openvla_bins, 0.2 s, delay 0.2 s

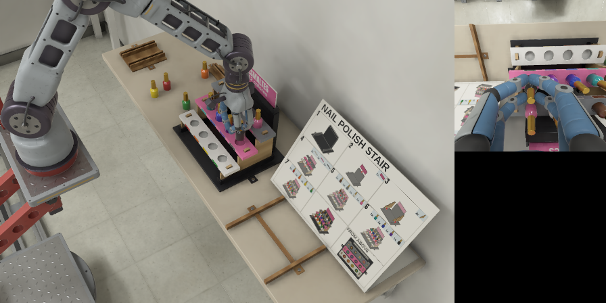R 23 -74 1414, -1 65 76, -52 -66 55, 0, tips 18 -9 146, 18 4 146, -18 14 146, -18 -13 147. Base. Camera 1215, 1 -64 -77

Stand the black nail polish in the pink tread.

128 128 128 128 128 128 1 128 128 128 128 129 128 128 128 128 128 128 128 128 128 128
